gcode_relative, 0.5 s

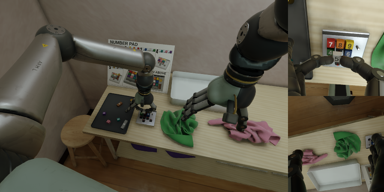R 396 -76 1130, 0 0 -100, 0 100 0, 126, tips 0 -75 145, 23 74 147, 0 74 147, -23 74 147. L 541 186 855, -1 2 -100, 16 -99 -2, 10, tips 0 16 129, 23 -83 143, 0 -12 131, -23 -91 138. Base. Camera 130 28 1456, 63 24 -74, 35 -93 0

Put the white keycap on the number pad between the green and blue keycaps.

T2 G91 G1 X-1.0 Y-4.3 Z-7.8 A-0.2 B-0.1 C0.0 S0.0
